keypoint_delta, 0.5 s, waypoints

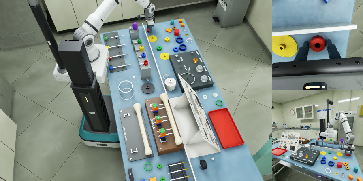R 39 1450 1624, 0 100 0, -21 0 98, 45. Base. Camera 1466, -4 82 56, 100 5 0

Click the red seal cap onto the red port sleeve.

R500502500491499539508499461 B500500500
